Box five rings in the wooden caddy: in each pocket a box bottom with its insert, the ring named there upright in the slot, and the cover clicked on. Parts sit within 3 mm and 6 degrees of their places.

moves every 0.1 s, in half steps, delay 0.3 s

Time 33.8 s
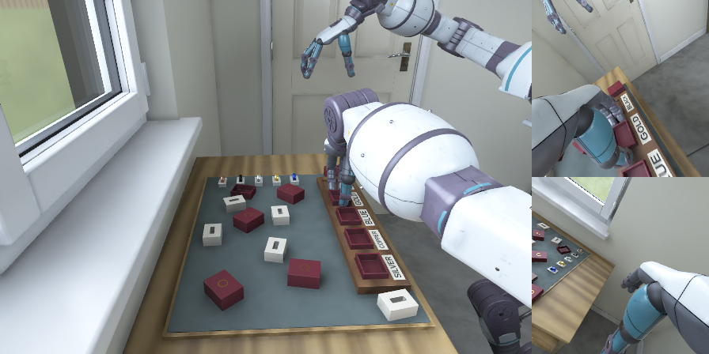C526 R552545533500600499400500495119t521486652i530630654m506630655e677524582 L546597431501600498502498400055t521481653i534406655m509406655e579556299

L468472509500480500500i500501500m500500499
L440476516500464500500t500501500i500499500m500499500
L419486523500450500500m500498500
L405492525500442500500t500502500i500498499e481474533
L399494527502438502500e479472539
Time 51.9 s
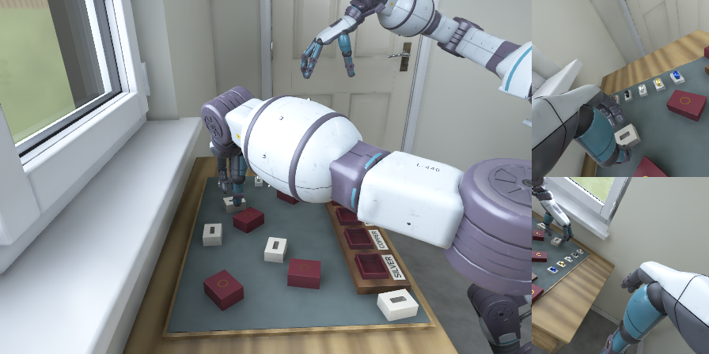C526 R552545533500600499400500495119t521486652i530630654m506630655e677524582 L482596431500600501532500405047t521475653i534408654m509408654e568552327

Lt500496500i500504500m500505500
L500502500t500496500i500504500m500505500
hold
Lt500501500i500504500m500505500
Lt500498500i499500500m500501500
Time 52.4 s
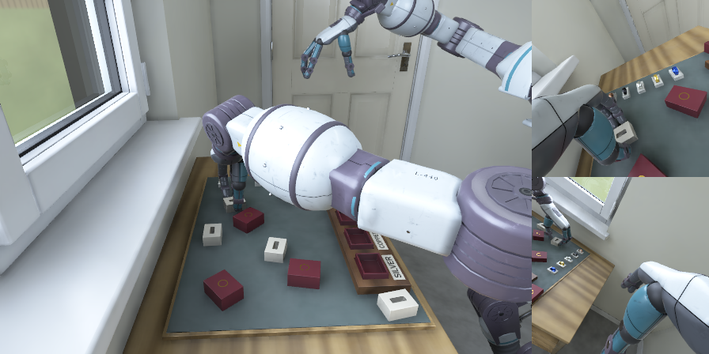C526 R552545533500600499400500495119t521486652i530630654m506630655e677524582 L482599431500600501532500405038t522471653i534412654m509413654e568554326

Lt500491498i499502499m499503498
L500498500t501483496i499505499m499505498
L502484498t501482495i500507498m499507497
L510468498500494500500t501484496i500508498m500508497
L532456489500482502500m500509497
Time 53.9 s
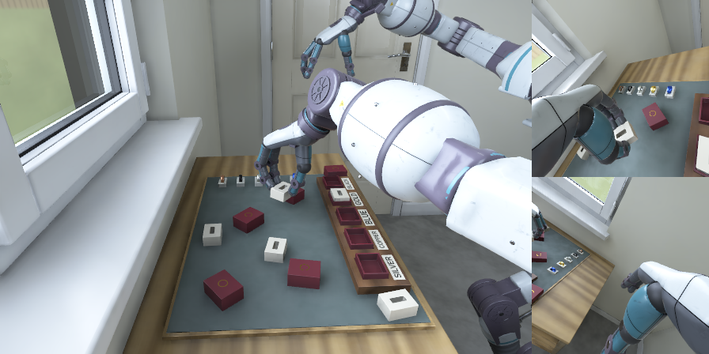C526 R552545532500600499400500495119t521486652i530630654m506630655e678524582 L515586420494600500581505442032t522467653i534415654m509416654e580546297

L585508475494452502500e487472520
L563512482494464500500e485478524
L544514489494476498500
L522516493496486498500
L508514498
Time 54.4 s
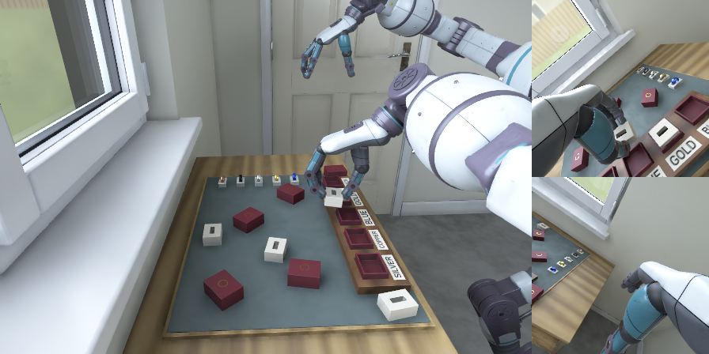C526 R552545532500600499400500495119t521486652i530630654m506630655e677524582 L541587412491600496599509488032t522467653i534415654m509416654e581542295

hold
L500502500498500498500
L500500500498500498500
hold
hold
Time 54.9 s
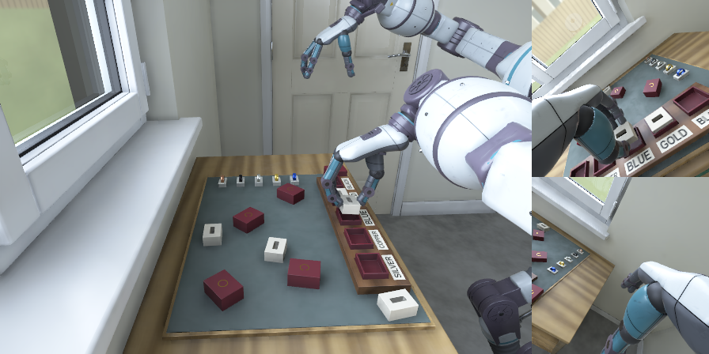C526 R552545532500600499400500495119t521486652i530630654m506630655e677524582 L547590410491599493600509500032t522467653i534415654m509416654e579542298

L502506500498500502500
L504514498498502504500
L504514498
L502510500
L504504504
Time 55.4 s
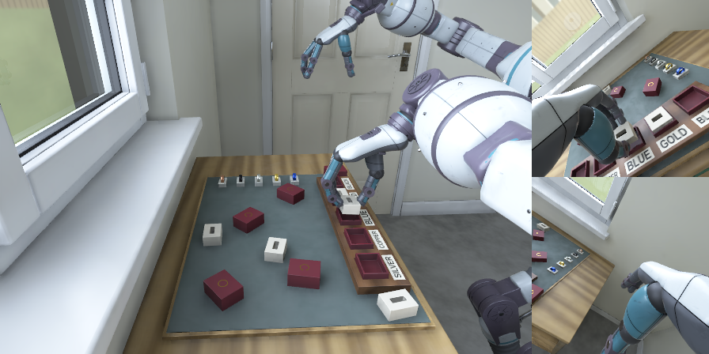C526 R552545533500600499400500495119t521486652i530630654m506630655e677524582 L547590410492599492600508500032t522467653i534415654m509416654e579542298

L504504506
L502504502504500494500
L496508496508500490500
L494512492510500488500
L494516492510500490500
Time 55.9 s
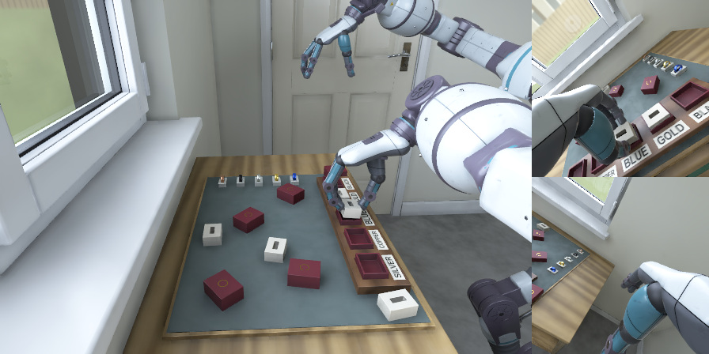C526 R552545533500600499400500495119t521486652i530630654m506630655e677524582 L548592410490599492600510499032t522467653i534415654m509416654e579544298

L496514496506500494500
L498510500
hold
L500502500
Le502494496
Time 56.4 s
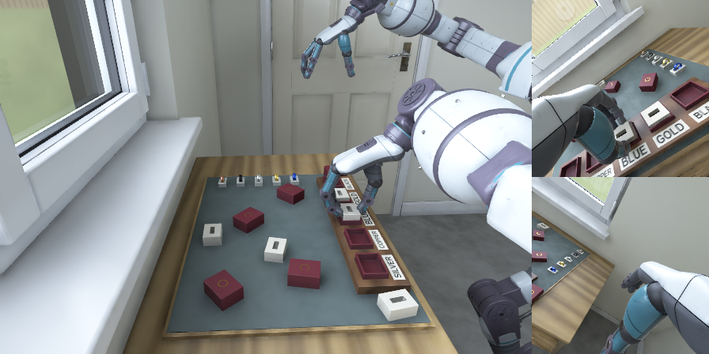C526 R552545532500600499400500495119t521486652i530630654m506630655e677524582 L547595409499600498600501499032t522467653i534415654m509416654e581547294

hold
hold
Lt501486497i499507499m500508498
L500500500500502500500t501494499i499503500m500503499
Lt500501500i500499500m499500500
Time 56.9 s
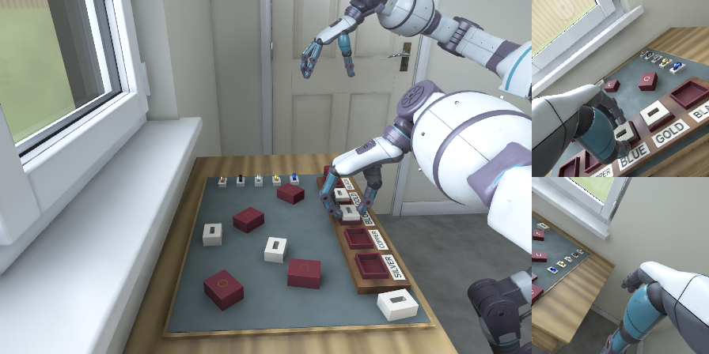C526 R552545533500600499400500495119t521486652i530630654m506630655e677524582 L547596409498600498600501499032t522467653i534415654m509416654e581547294

Lm500499500
hold
Lt500500499i500499500m500499500
Lt500501500i500498500m500498500
L500496500t500502500i500497500
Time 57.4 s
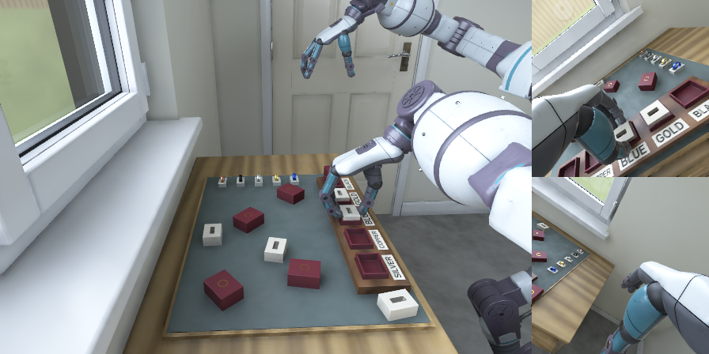C526 R552545533500600499400500495119t521486652i530630654m506630655e677524582 L547596409499600498600501498035t522469653i534414654m509415654e582547294

L498484500i500498500
L492474500500498500500t500502500m500499500
L468472497t500502500m500499500
L440476492500496498500t500503500i500499500m500497500e498484500
L415484485t500506500i500496500m500494500e500486498
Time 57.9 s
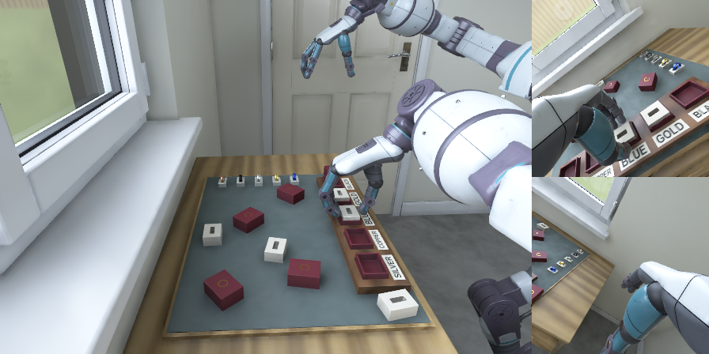C526 R552545533500600499400500495119t521486652i530630654m506630655e678524582 L547595409499600498600501498039t522471653i534411654m509412654e582546294

L401490483502498500500t500509501i500492501m500491500e500492500
L395494483502498502500t500510500i500491500m500491500e498498504
L395498483502496500500t500507500e494500510
L395500483i500497500e492502512
L393504483500498502500e489504518
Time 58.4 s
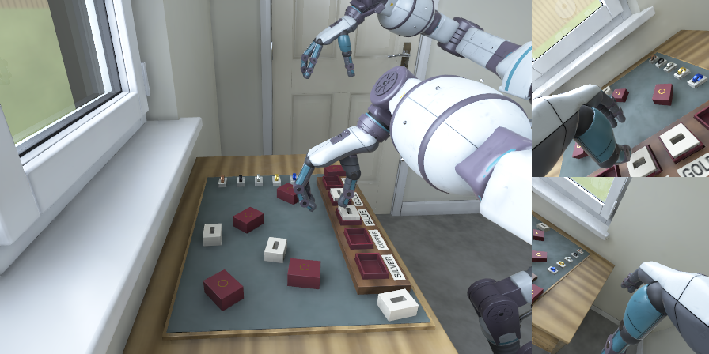C526 R552545533500600499400500495119t521486652i530630654m506630655e677524582 L531589407500600499600500501050t521477653i534407654m509406654e581543294

L393506483500498502500e487504522
L395508483500496502500e487504524
L395508483e485506528
L397512485e483508533
L407516485502498502500e485510530
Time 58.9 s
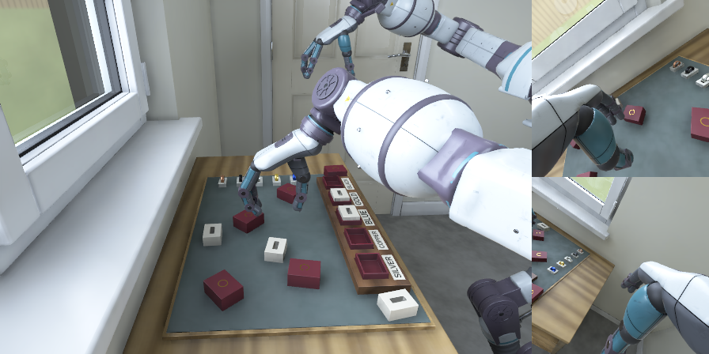C526 R552545533500600500400500495119t521486652i530630654m506630655e677524582 L505589403501600499600499503063t521484653i534401655m509400654e579543299

L424518488e485510530
L446520492500498502500e491510520
L464520495
L480516497
L490510498
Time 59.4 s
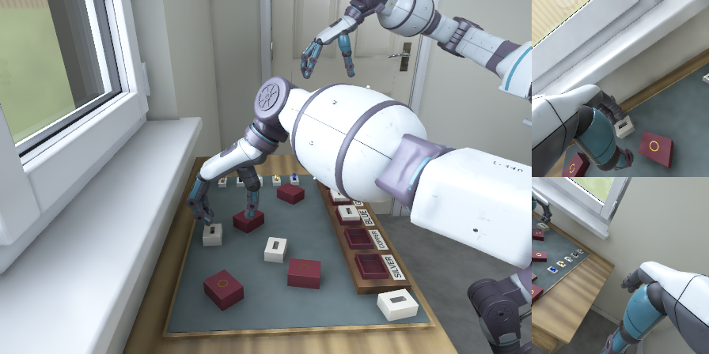C526 R552545533500600500400500495119t521486652i530630654m506630655e677524582 L481592400502600500600498505063t521484653i534401655m509400654e574545307

L498506500
hold
hold
hold
L500506500502498502500
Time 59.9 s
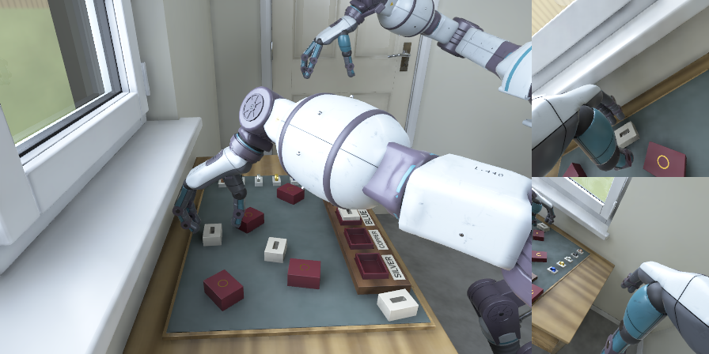C526 R552545533500600499400500495119t521486652i530630654m506630655e677524582 L475595399501600500600499505063t521484653i534401655m509400654e573546309

L502512500
L502518500
L500518500t500497500i500502500m500502500
L500516500t500494500i500505500m500505500
L500510500i500505500
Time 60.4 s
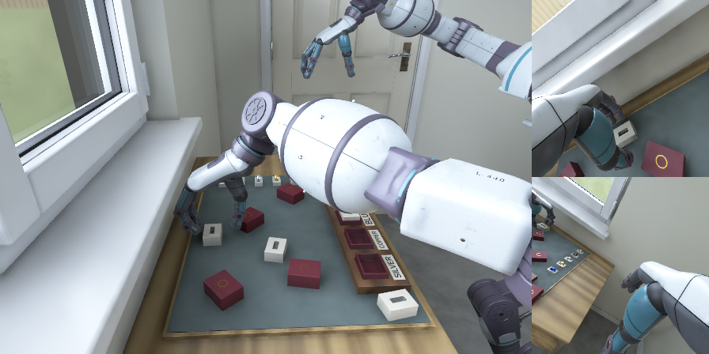C526 R552545533500600499400500495119t521486652i530630654m506630655e677524582 L475597399500600501600500506063t521484653i534401655m509400654e574547309

L500504500t500496500i500505500m500505500
L500502500t500496500i500505500m500505500
Li500505500m500505500
Lt500497500i500505500m500505500
Lt500497500i500505500m500505500
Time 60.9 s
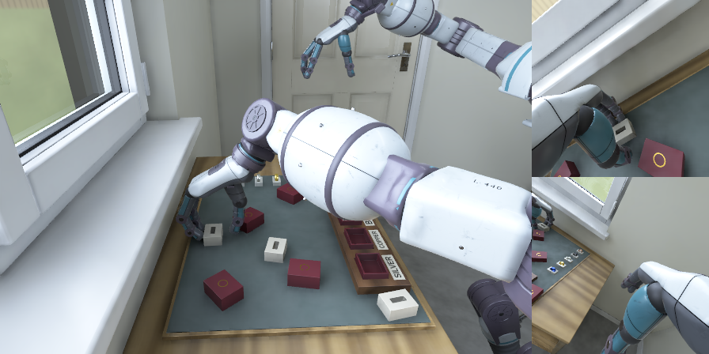C526 R552545533500600499400500495119t521486652i530630654m506630655e677524582 L475600399500600501600500506052t522478653i534406655m509406654e574549309

Lt500497500i500506500m500505500
Lt500496500i500506500m500505500
Lt500496500i500506500m500505500
Lt500496500i500506500m500505500
Lt500501500i500501500m500502500
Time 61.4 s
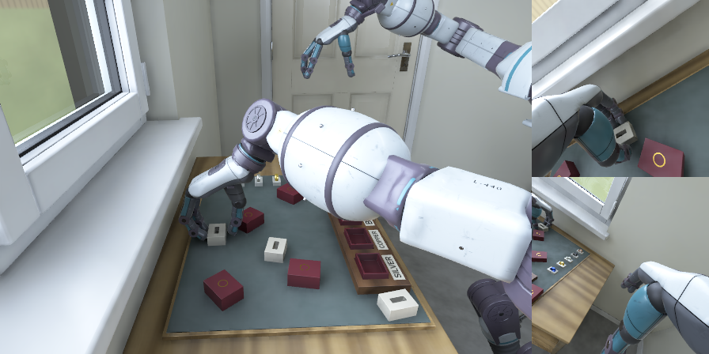C526 R552545533500600499400500495119t521486652i530630654m506630655e677524582 L475600399500600501600500506039t522474653i534415655m509414654e574549309

Lt500494499i499503499m500502499
Lt501487498i499506498m500505498
Lt501481496i499508498m499507497
Li499508498
L500496500t501482496i499510498m499509497
L502484500
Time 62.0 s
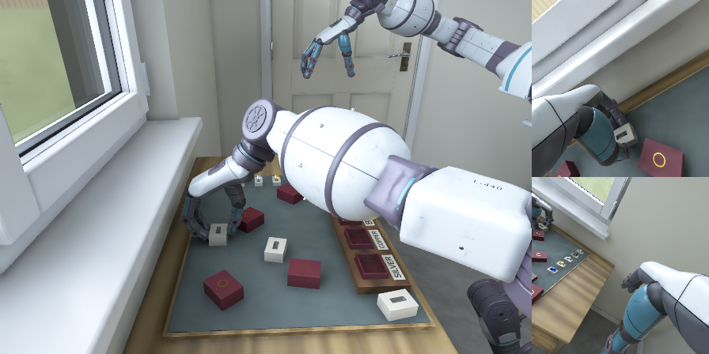C526 R552545533500600499400500495119t521486652i530630654m506630655e677524582 L475600399500600501600500506033t522472653i534419655m509418654e574549309

L506470500i499510497
L526458497e507474482
L552454494498500502500e515472468
L578456490e523476453
L596464489498500502500e526482449
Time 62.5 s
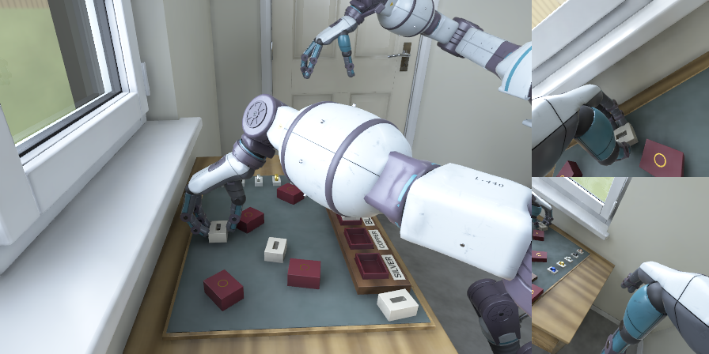C526 R552545533500600499400500495119t521486652i530630654m506630655e677524582 L476597399500600501600500506032t521471653i534419655m509418654e574548308

L604474487496500502500e530486445
L606480487496502502500e530488449
L608488487496502502500e530490451
L608490487496500500500e529492457
L610494487496500500500e527494463
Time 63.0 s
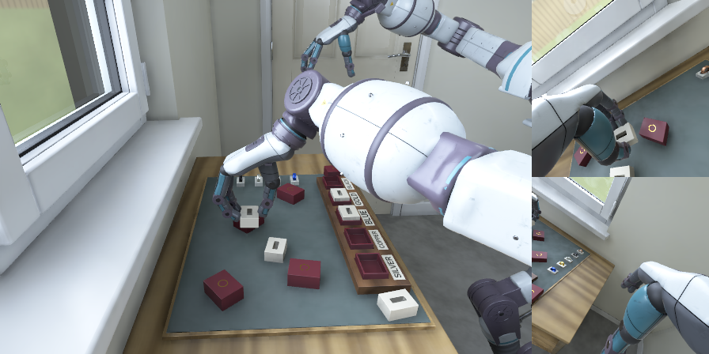C526 R552545532500600499400500495119t521486652i530630654m506630655e677524582 L495587397497600499600504506032t521471653i534419655m509418654e580543297

L610496487496500500500e527494463
L610504487496500500500e525496467
L606506487496500500500e523498469
L596510489496500500500e517500479
L580514492496500500500e513504482
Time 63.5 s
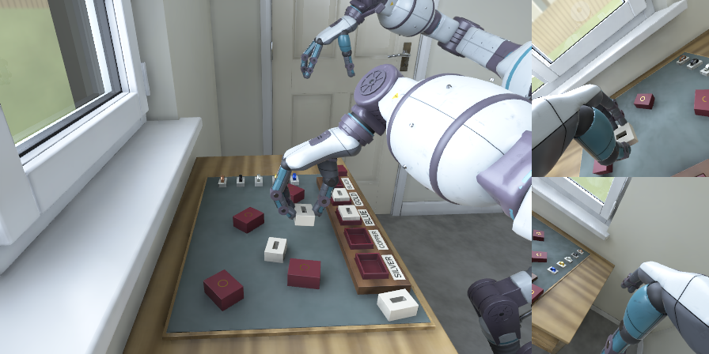C526 R552545533500600499400500495119t521486652i530630654m506630655e678524582 L523585393493600496600507505032t521471653i534419654m509418654e587541285

L558518494e508506492
L538520497
L518518497
L506512500
L502508500
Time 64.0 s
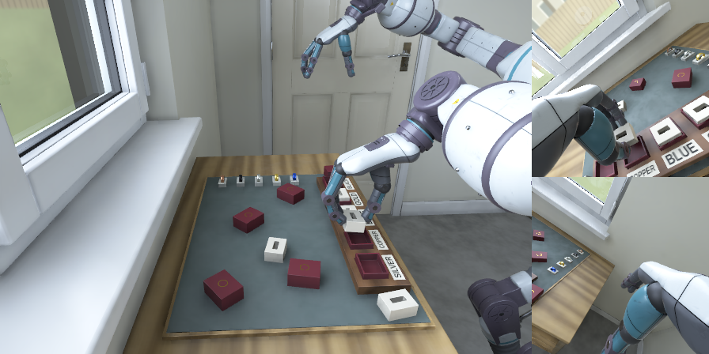C526 R552545533500600499400500495119t521486652i530630654m506630655e678524582 L544588390491599494599510505032t521471653i534419654m509418654e592542280

hold
hold
hold
L500504498498500502500
L500508498
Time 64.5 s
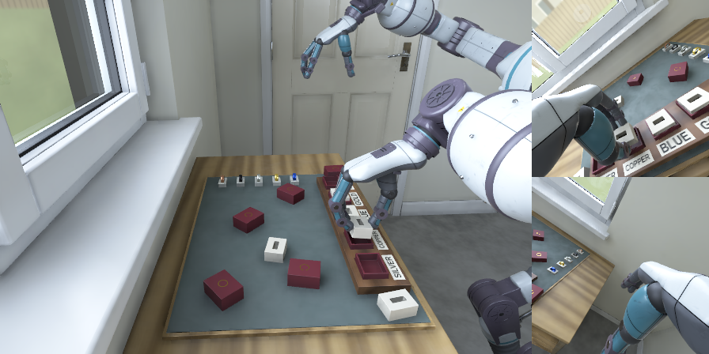C526 R552545533500600499400500495119t521486652i530630654m506630655e677524582 L547590390492599493600509505032t521471653i534419654m509418654e592543279

L500510498
L502508500
L504506504
L504504506
L500504502504500496500
L496508496510498490500
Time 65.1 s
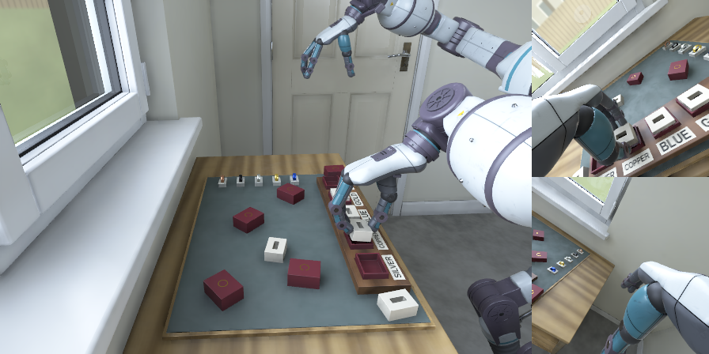C526 R552545533500600499400500495119t521486652i530630654m506630655e677524582 L547592389491599492599510505032t521471653i534419654m509418654e592544279

L494512492512498488500
L494514492510500490500
L496512496
L498510500502500498500
L500506502
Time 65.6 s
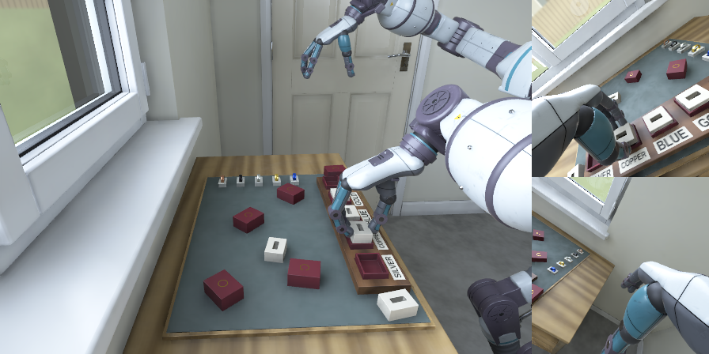C526 R552545533500600499400500495119t521486652i530630654m506630655e677524582 L547594389496600497600504506032t521471653i534419654m509418654e594546278

hold
hold
L500502498500502500500t501491498i499505499m500504499
Lt500501500i500501500m500501500
Li500499500m500499500
hold
